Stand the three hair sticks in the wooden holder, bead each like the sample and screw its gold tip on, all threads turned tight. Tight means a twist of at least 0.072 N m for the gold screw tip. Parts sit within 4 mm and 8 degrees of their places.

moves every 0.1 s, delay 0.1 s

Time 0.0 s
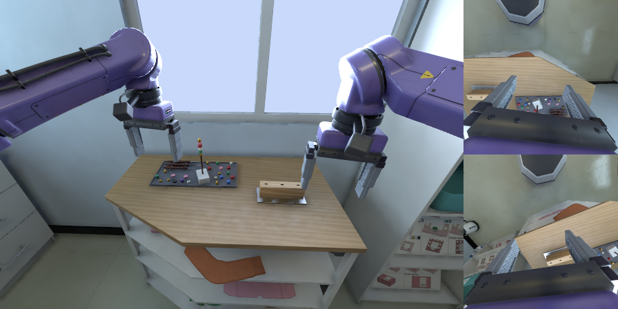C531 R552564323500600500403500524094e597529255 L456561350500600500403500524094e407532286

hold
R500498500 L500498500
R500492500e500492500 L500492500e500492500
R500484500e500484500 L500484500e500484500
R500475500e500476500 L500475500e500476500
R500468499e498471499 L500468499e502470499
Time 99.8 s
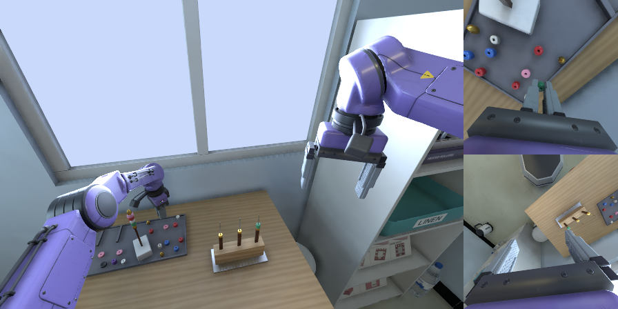C531 R552564323500600500403500524094e597529255 L429658392500600500431500572014e429568315

L557461482
L559461482
L559462482
L560462481
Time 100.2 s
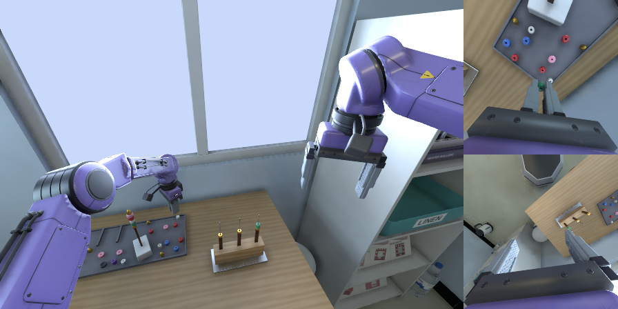C531 R552564323500600500403500524094e597529255 L447646386500600500431500572014e435553312

L560462481
L560462481
L560462481
L559463480
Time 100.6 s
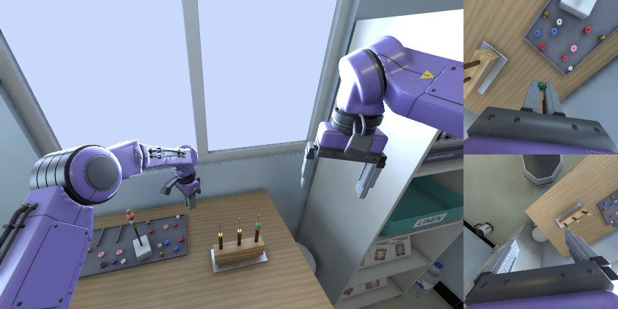C531 R552564323500600500403500524094e597529255 L466634381500600500431500572014e444543308

L560464479
L558467474
L557470468
L555473462
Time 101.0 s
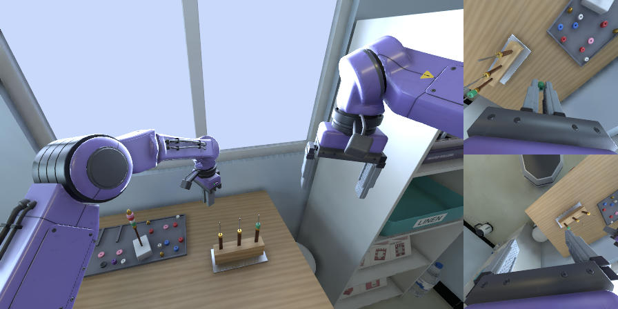C531 R552564323500600500403500524094e597529255 L485623373500600500431500572014e452536302

L555474459
L552475460e520482478
L549477462e518485480
L540485469
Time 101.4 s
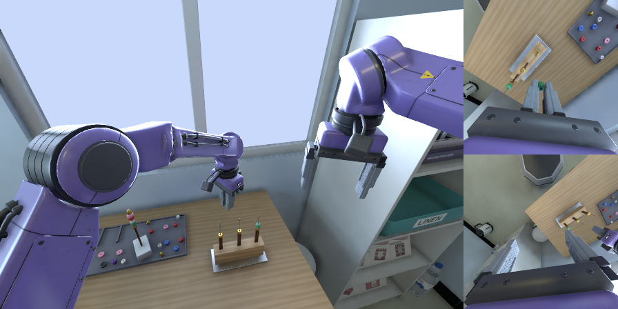C531 R552564323500600500403500524094e597529255 L501615361500600500431500572014e459529295

L527495479
L516503488
L507505495
hold
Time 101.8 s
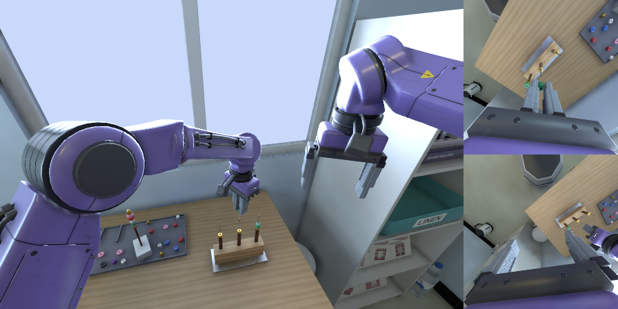C531 R552564323500600500403500524094e597529255 L509614355500600500431500572014e462528293

hold
hold
hold
L498504499
L496509499
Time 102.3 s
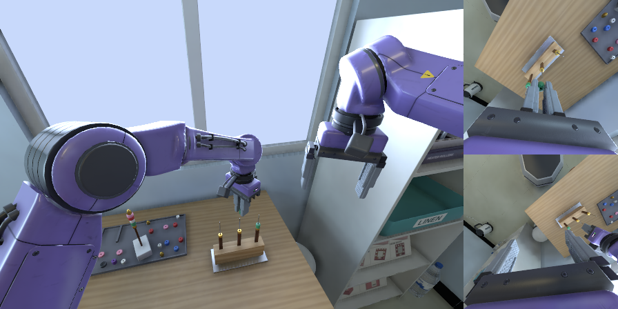C531 R552564323500600500403500524094e597529255 L509615355500600500431500572014e462528293

L495514499
L496516499
L498515500
L499513500
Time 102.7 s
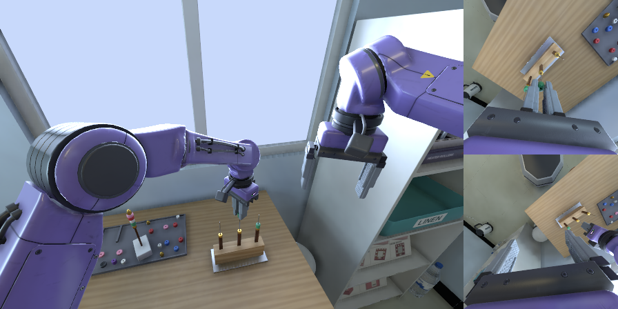C531 R552564323500600500403500524094e597529255 L508619355500600500431500572014e462529294

L500517500
L500522499
L500528499
L500531500
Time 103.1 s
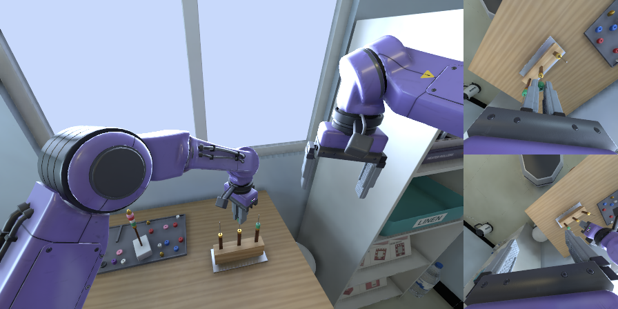C531 R552564323500600500403500524094e597529255 L508626355500600500431500572014e463531295

L500528500
L500523500
L501515499
L501510499
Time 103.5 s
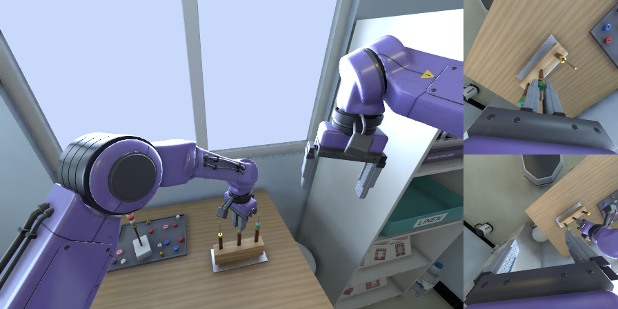C531 R552564323500600500403500524094e597529255 L508634355500600500431500572014e465534297

hold
L500503500
hold
hold
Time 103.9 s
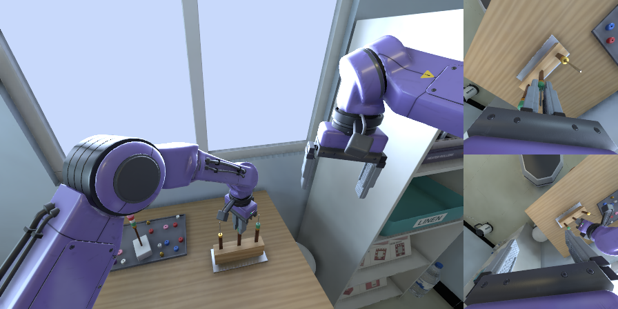C531 R552564323500600500403500524094e597529255 L508635355500600500431500572014e465535298

hold
L500500500500500500511
hold
hold
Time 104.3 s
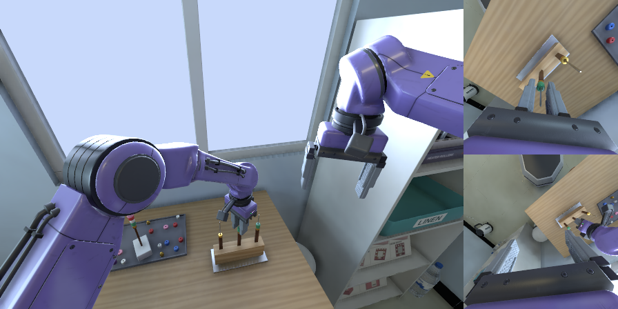C531 R552564323500600500403500524094e597529255 L508635355500600500431500572025e465535298

hold
L499499499
L497495497
L493489493
L489478486500499500500
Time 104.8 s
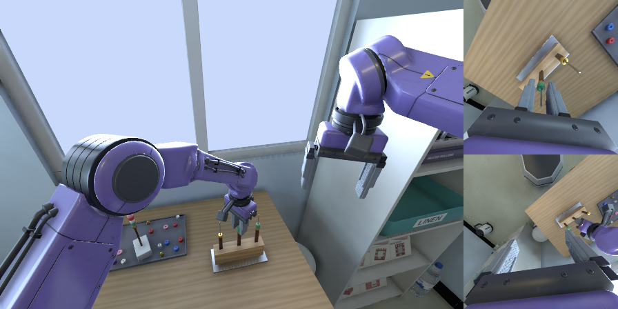C531 R552564323500600500403500524094e597529255 L507634354500600500431500572025e465534297

L484466480499497500500
L480454480499493500500
L474448483499489500500
L459459487500486500500
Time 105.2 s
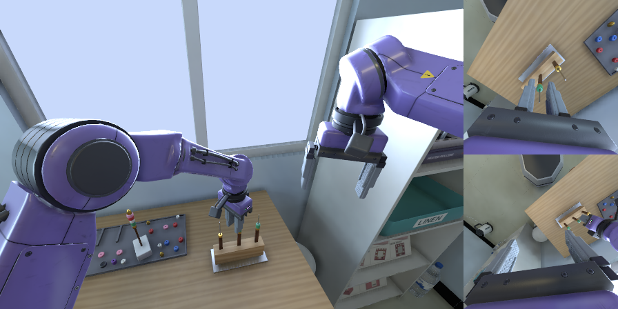C531 R552564323500600500403500524094e597529255 L501622348500600500427500568025e459525290

L443477489500486501500
L431497491499487501500
L426510491499489500500
L425517492499490500500
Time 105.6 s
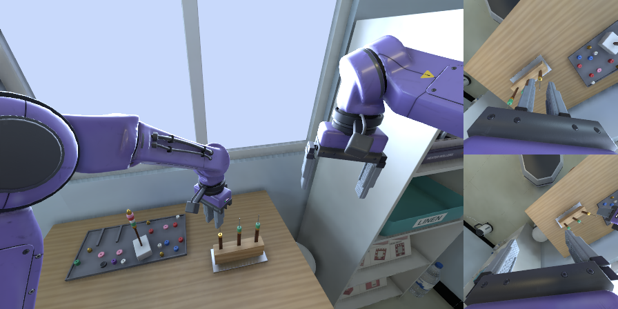C531 R552564323500600500403500524094e597529255 L482617345500600500418500557025e448518283

L425521491500491500500
L426522491500491501500
L426523491500491501500
L426523491500491501500
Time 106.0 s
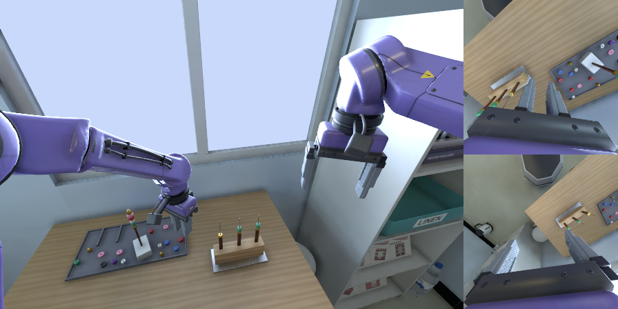C531 R552564323500600500403500524094e597529255 L459624343500600500412500548025e437517281

L425523492500492501500
L425523492500492501500
L425522492500492501500
L425522491500492501500
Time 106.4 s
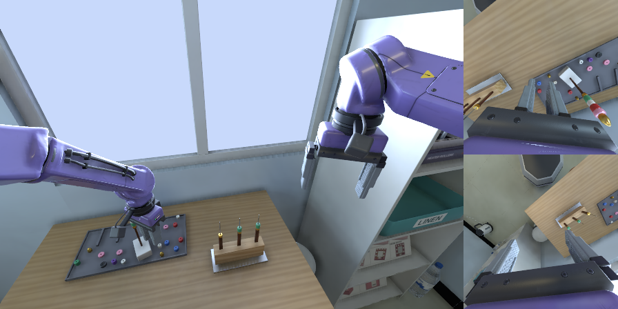C531 R552564323500600500403500524094e597529255 L436631340500600500408500540025e427518280

L425522492500491501500
L425523492500491501500e463515501
L425523493500491501500
L425524494500492501500
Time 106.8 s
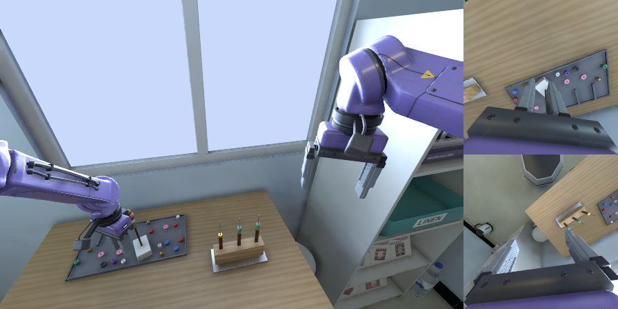C531 R552564323500600500403500524094e597529255 L409639337500600500405500530025e415522280

L425524497500492501500
L426526500500492501500
L426527504500491501500
L428529510500491501500
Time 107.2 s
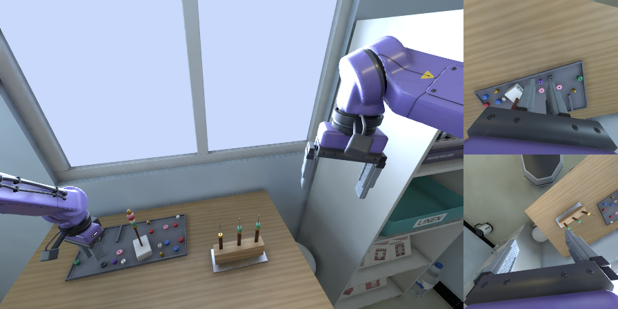C531 R552564323500600500403500524094e597529255 L389646337501600500403501523025e404530281

L431531516500491501500
L438532523500493501500
L447533527500494501500
L463529522501495501500
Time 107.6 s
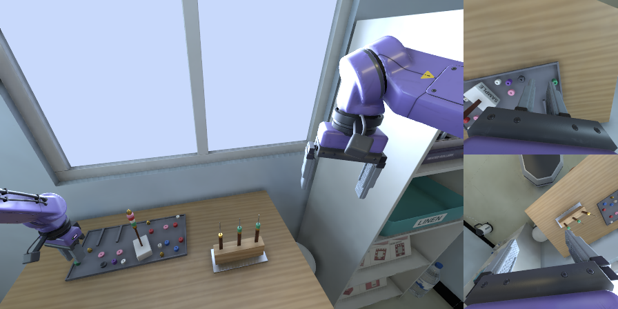C531 R552564323500600500403500524094e597529255 L368658344500600499401501514025e395545286

L478525515
L490515507
hold
L499502502
